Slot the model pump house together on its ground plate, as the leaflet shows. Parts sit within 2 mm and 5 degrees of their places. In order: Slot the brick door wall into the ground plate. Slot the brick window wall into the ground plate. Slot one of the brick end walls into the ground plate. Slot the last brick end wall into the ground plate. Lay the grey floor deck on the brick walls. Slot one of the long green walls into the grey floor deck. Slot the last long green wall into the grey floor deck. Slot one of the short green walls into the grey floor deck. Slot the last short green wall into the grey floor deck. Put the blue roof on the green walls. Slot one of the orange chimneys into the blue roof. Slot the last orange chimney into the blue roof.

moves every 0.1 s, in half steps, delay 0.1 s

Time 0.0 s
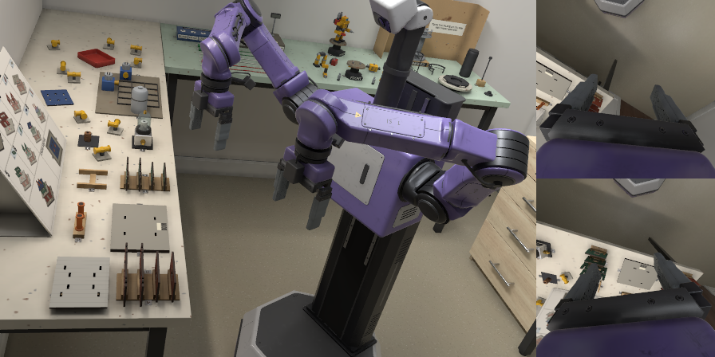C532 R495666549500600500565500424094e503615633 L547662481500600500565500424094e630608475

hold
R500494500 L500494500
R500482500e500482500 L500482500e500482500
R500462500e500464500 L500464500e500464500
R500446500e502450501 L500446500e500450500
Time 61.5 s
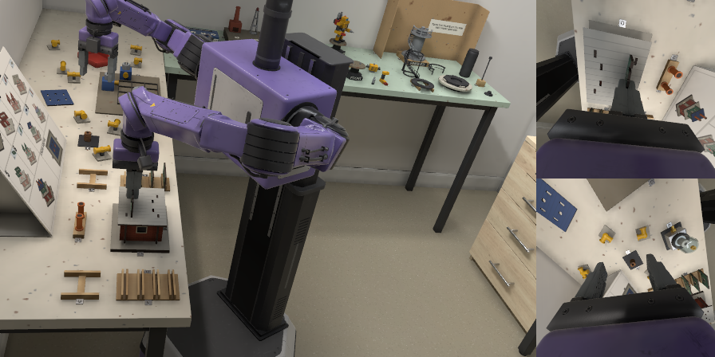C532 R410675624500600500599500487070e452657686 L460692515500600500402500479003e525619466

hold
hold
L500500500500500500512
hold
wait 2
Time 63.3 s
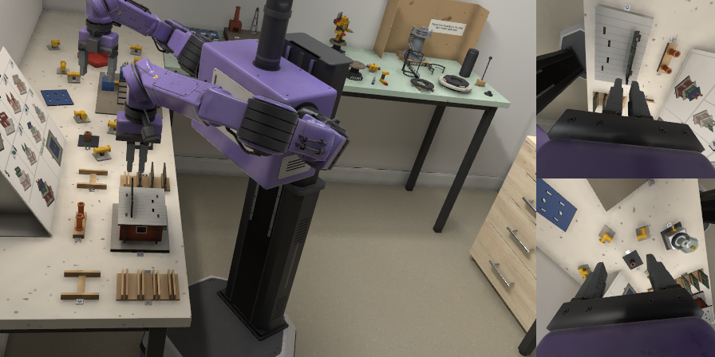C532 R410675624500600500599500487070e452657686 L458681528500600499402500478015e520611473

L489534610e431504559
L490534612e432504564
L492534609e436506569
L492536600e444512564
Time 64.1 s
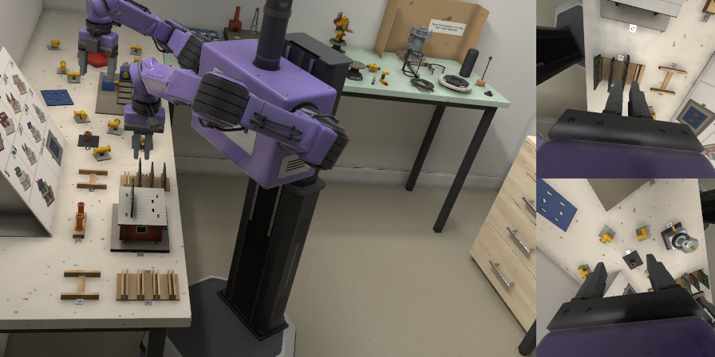C532 R410674624500600500599500487070e452657686 L455697561501600499402500478015e499615495

L498562508e483534506
L499548502
L501532498
L501516498
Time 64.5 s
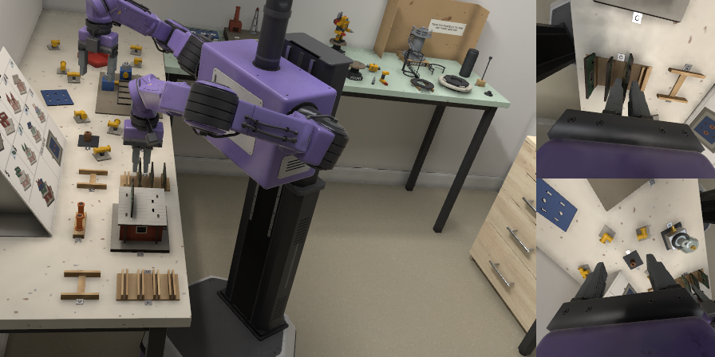C532 R409674624500600500599500487070e452657686 L455707562500600500402500478015e496621496

hold
hold
hold
hold
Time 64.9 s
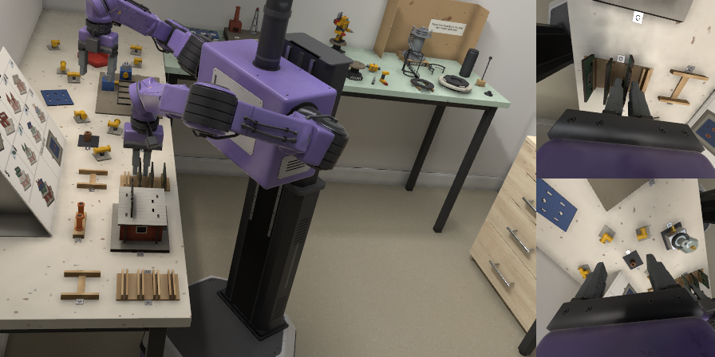C532 R410674624500600500599500487070e452657686 L455707562500600500402500478015e496621496

L500500500500500500485
hold
hold
hold
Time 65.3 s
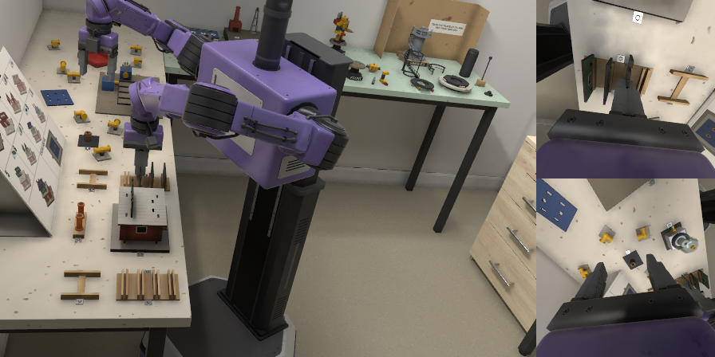C532 R410674624500600500599500487070e452657686 L455707562500600500402500478003e496621496

L500492500
L500478500
L502456497
L503434490e520470486
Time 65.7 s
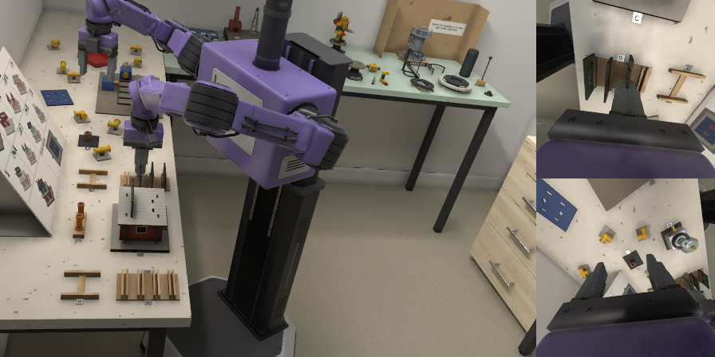C532 R409674624500600500599500487070e452657686 L455704562500600500402500479003e497619496

L510426476501500498500e528468472
L516430456500500496500e538470459
L524444431501500494500e548474445
L530454409502500492500e560480433
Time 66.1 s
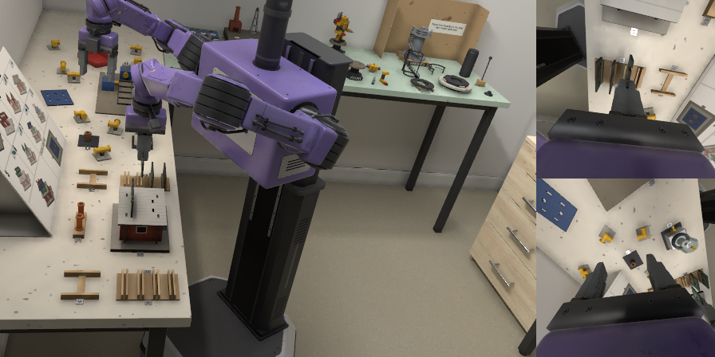C532 R410674624500600500599500487070e452657686 L458691555501600500402502479003e504613489

L536460396501500491500e570488425
L540462389502500489500e576492426
L539464391502500489500e576496433
L536464396501500491500e576496442
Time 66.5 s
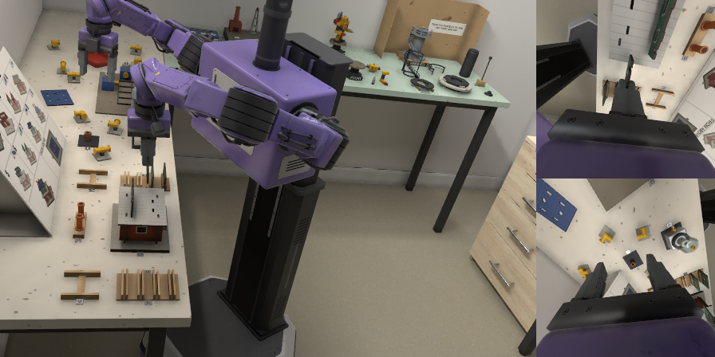C532 R410674624500600500599500487070e452657686 L464683536507600502403507479003e518611475

L534474406501500491500e567502453
L530490418500500493500
L523514437500500493500
L514538457
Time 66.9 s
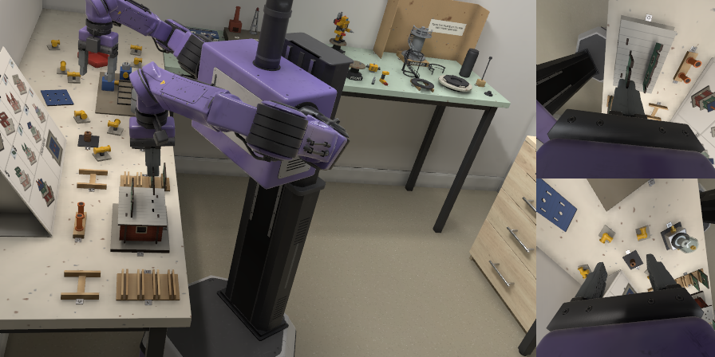C532 R410674624500600500599500487070e452657686 L470681520511599503403511479003e529612467

L507550476
L502542492
L501526498
L502512501
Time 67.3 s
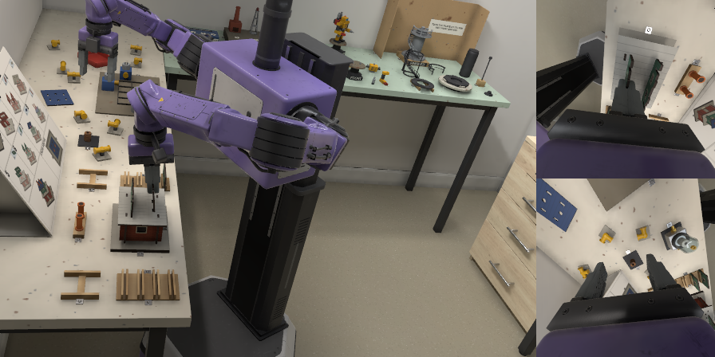C532 R409674624500600500599500487070e452657686 L471689517512599503403512479003e529616466

hold
L500500500
hold
hold
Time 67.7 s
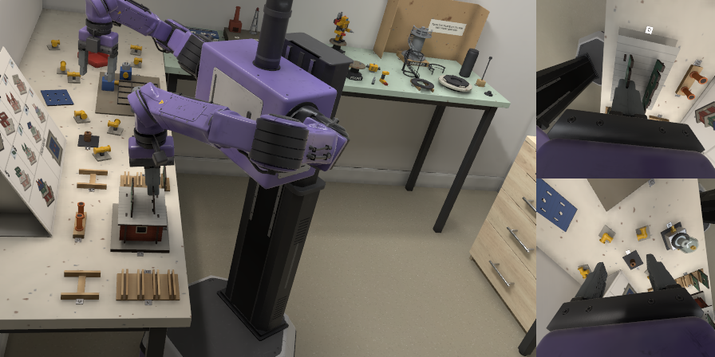C532 R410674624500600500599500487070e452657686 L471689517512599503403512479003e529616465

hold
L502506501
L502512501
L502514501e495514497
L500510500
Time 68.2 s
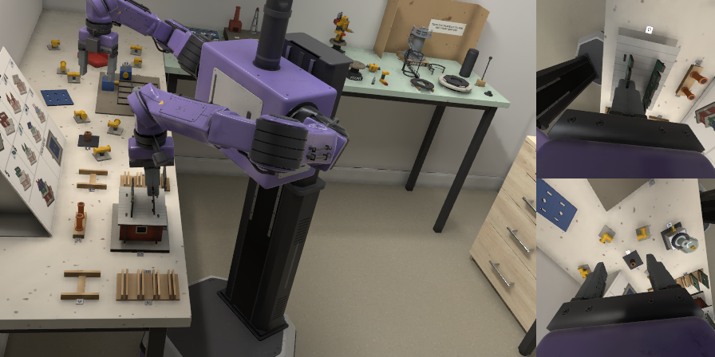C532 R410674624500600500599500487070e452657686 L471690517512599503403512479003e528617465

L498506499
L495502497
L494502499
L492502498
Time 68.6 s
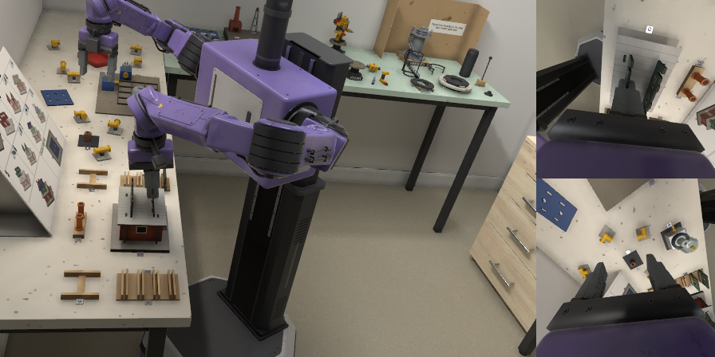C532 R410674624500600500599500487070e452657686 L471691517512599503403512479003e528618465

L492502498
L494502499
L498500499499500506500
L502502501497500512500
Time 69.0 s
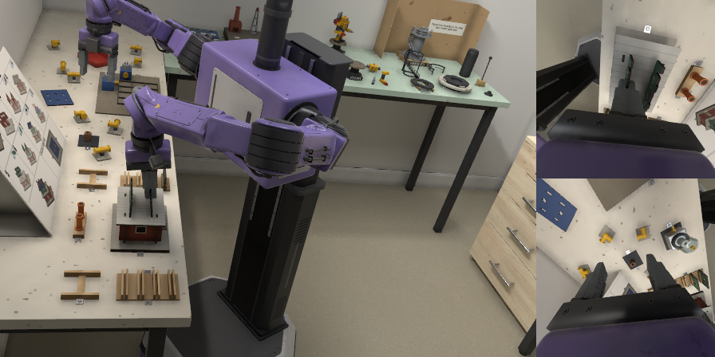C532 R410674624500600500599500487070e452657686 L470691517513599503403513479003e527618465

L504502500498500515500
L508504502498500515500
L508502502497500512500
L508502502497500510500
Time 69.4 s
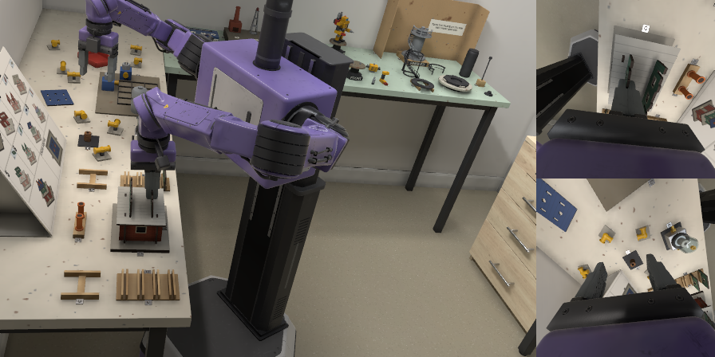C532 R410674624500600500599500487070e452657686 L471692517504600501402504479003e531618464

hold
hold
hold
L501500498500500500512
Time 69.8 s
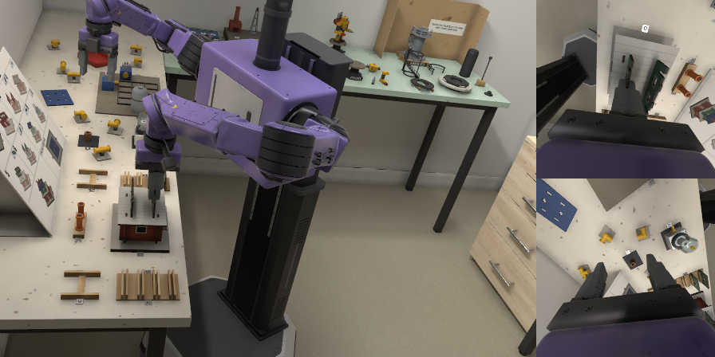C532 R410674624500600500599500487070e452657686 L471692518500600500402500479003e532618463

hold
hold
hold
hold
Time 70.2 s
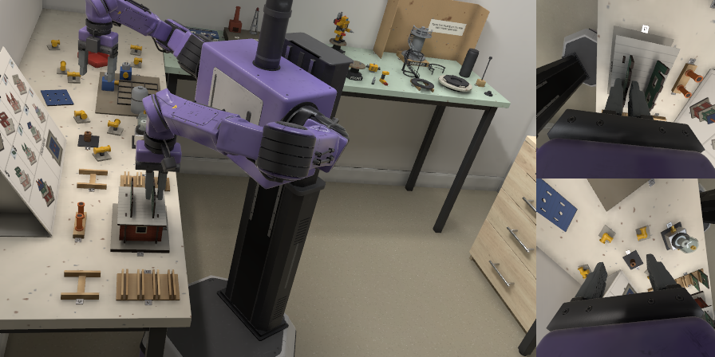C532 R410674624500600500599500487070e452657686 L471692517500600500402500479015e532618463

L500488500
L500470500
L500450504e511478504
L499438509e509474508
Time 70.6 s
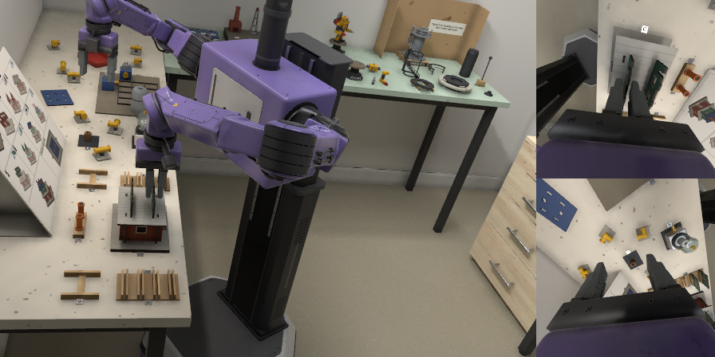C532 R409674624500600500599500487070e452657686 L471689517500600500402500478015e533615464

L498446524
L491464543
L487492566
L484514583
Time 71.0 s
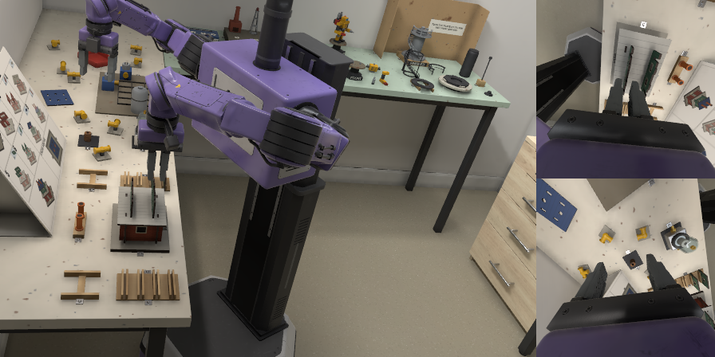C532 R410674624500600500599500487070e452657686 L471680523500600500402500479015e530610468

L483530597e424498546
L482536603e419504555
L481538607e417508563
L481540607
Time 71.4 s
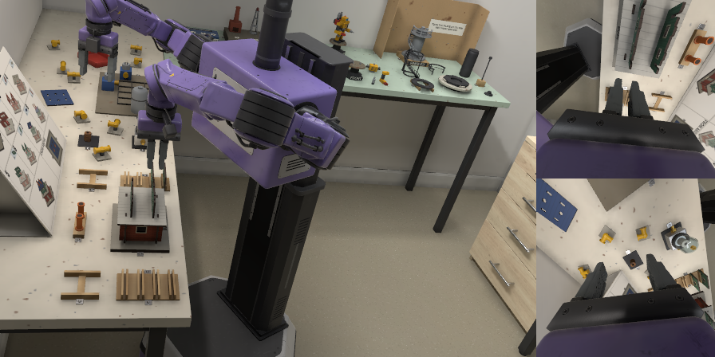C532 R410674624500600500599500487070e452657686 L467685540501600499402501479015e515610478

L483540601
L484540590
L486550571e450526550
L490562552
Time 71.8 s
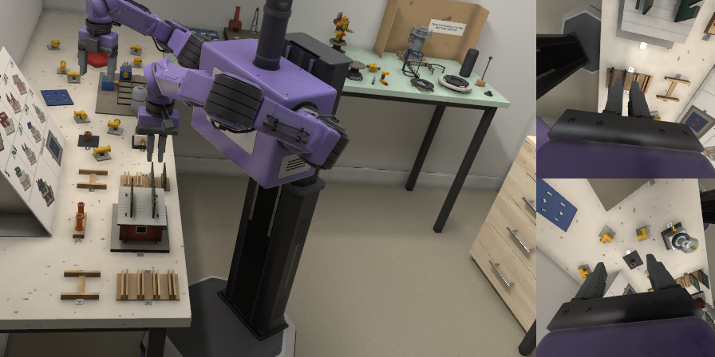C532 R409674624500600500599500487070e452657686 L464692559501600499402501479015e503612491

L494568529
L497566512
L500552504
L502538501
